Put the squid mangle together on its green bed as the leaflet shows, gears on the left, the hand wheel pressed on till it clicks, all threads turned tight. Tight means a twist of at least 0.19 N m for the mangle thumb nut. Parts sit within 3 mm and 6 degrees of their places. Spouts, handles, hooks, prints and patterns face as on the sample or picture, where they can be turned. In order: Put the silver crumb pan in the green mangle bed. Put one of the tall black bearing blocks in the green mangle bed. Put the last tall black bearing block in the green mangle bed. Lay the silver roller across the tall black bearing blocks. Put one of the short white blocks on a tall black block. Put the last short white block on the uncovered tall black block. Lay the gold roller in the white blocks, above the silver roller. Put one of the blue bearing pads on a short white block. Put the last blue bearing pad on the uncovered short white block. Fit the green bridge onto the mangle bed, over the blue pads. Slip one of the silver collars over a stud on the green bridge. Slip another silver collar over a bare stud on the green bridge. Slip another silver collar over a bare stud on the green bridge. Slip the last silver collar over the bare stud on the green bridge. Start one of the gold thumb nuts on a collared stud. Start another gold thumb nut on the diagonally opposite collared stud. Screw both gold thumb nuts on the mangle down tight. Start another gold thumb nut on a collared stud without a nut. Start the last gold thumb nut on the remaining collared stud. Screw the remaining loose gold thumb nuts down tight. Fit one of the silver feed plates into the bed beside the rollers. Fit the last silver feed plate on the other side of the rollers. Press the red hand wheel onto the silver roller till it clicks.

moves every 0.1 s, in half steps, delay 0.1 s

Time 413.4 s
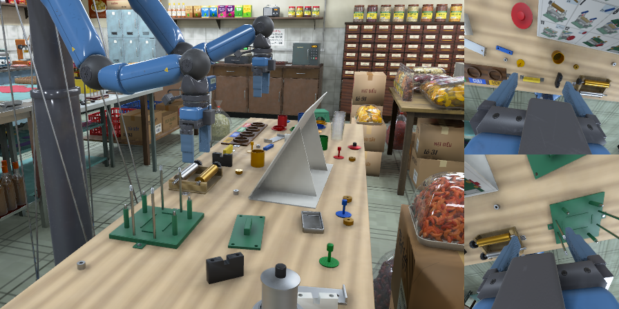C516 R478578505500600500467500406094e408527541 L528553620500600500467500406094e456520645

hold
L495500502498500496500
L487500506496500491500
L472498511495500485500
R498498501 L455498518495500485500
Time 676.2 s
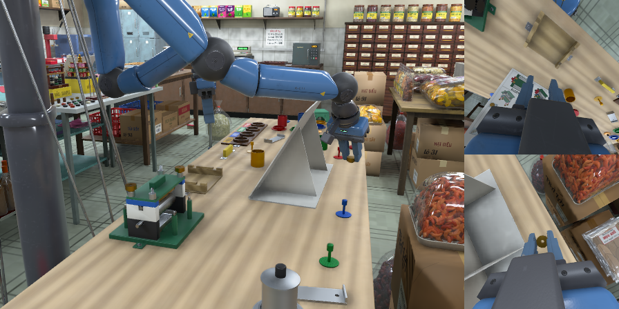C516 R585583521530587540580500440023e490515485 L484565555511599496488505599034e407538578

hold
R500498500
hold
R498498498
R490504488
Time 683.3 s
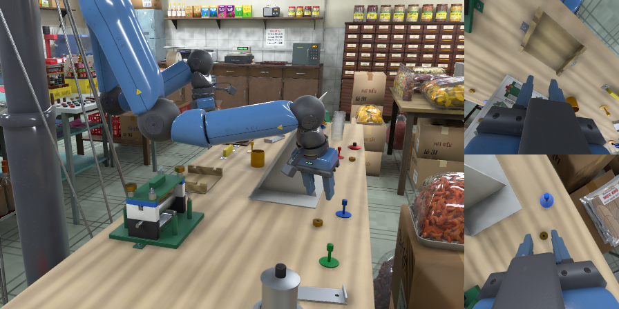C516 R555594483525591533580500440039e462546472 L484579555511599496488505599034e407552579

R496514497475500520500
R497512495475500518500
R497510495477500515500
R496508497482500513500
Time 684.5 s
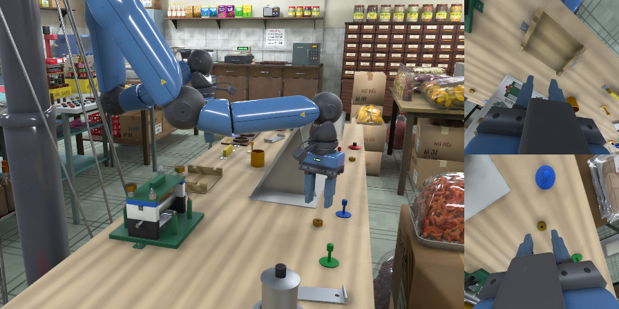C516 R554600481500600500580501440039e474541477 L484579555511599496488505599034e407552579

R502530500
R502546502498500498500
R502554502
R500546502
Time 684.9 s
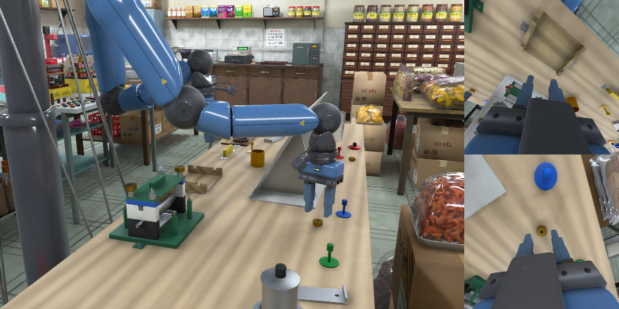C516 R554608481500600500580500440039e475540477 L484579555511599496488505599034e407552579

R500530500
R500516500
hold
hold
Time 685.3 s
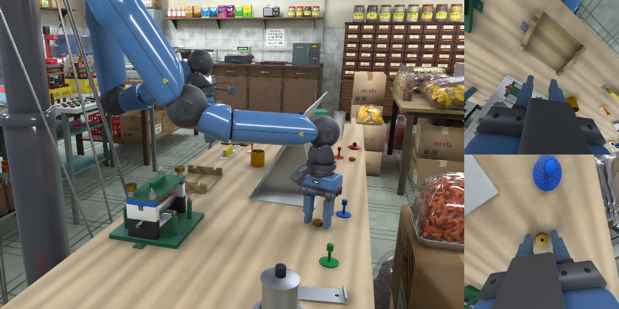C516 R554614481500600500580499440039e475540477 L484579555511599496488505599034e407552579

R498498500500500500461
hold
hold
hold
hold
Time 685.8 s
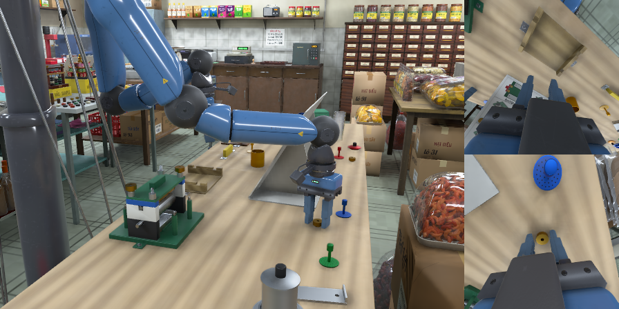C516 R554614481500600500580499440027e475540477 L484579555511599496488505599034e407552579

hold
hold
hold
R502484500
R502464500
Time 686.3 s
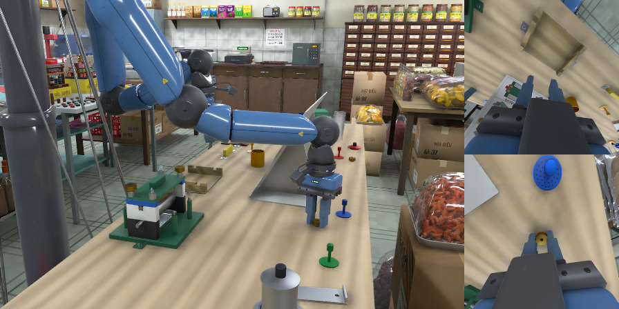C516 R554614481500600500580500440023e475540477 L484579555511599496488505599034e407552579

R500442500
R498424500
R498412500
R498408502
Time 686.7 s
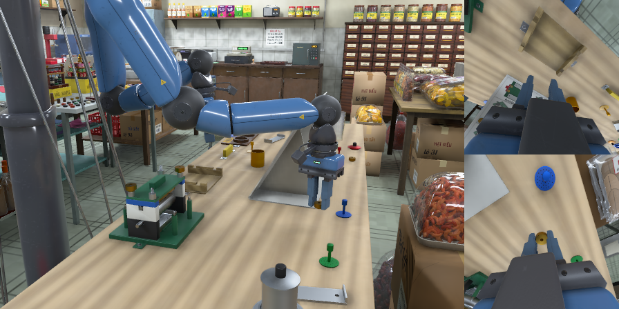C516 R554602481501600500580499440023e474541477 L484579555511599496488505599034e407552579

R500406502
R500410500
R500430500
R500454500
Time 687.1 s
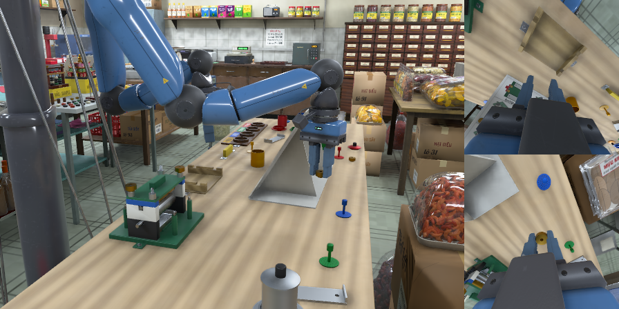C516 R554580481501600500580499440023e475540477 L484579555511599496488505599034e407552579

R500478500
hold
hold
hold
B500501498
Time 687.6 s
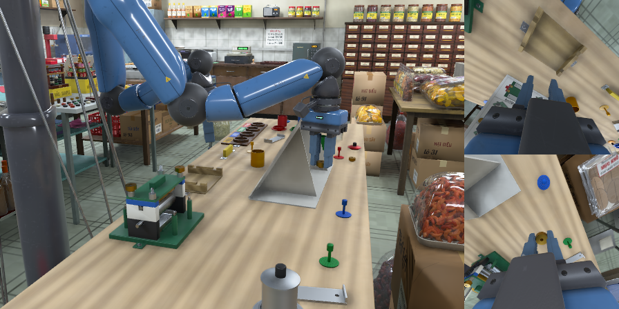C516 R554576481500600500580499440023e477539478 L484579555511599496488505599034e407552579

B500506493
B500513486
B500520478
L497500506 B501526470
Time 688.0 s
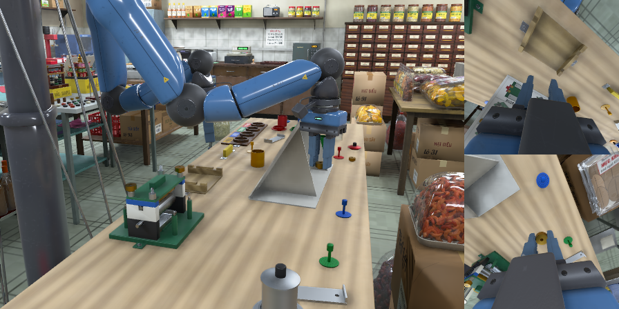C516 R553576480500600500579500438023e476539478 L485579555511599497490505599034e408552581

B501533464
B501539458
B502543451
B503547445
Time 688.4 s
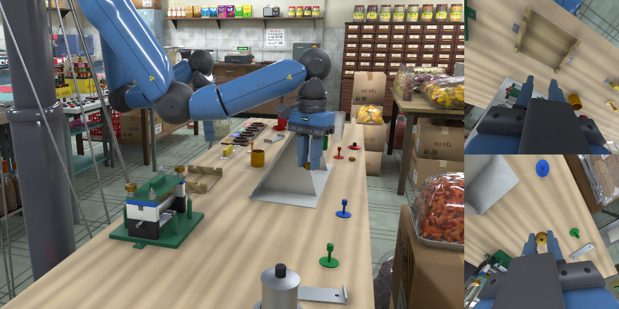C516 R544576477500600500571500430023e468539484 L485579559511599495501505600034e411552593

B503552441
B504556437
B504559433
B504562430
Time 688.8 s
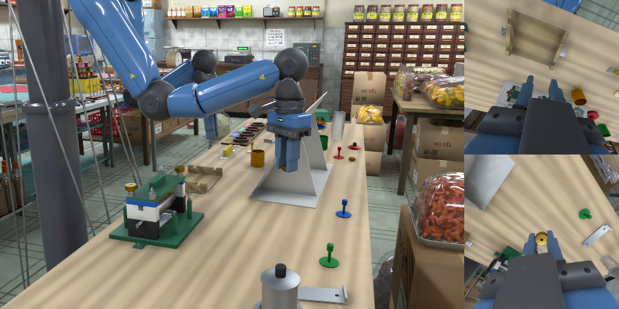C516 R531576474500600500558500418023e456539494 L486579565510599493519505598034e420552611

B504563429
B505564428
B505564427
B505564427
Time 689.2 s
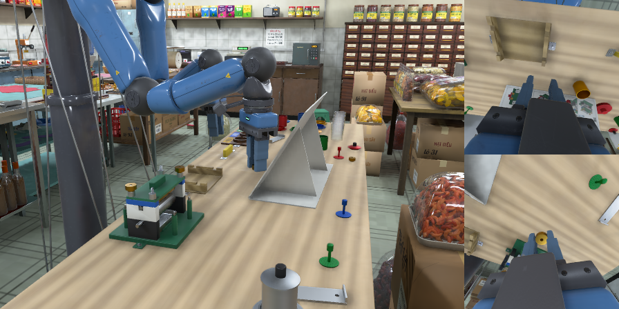C516 R513575474500600499539499408023e445539509 L490579573508599491540505592034e435552632

B505563428
B504561431
B504559434
B503556437
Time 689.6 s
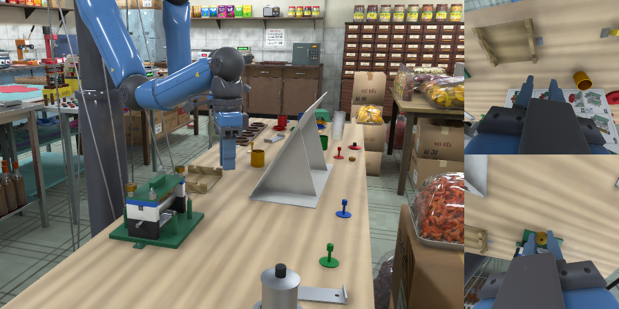C516 R497576477500600499518499402023e437539527 L495579579506599490559505581034e455552648

B503552441
B503547446
B502542452
B502537457
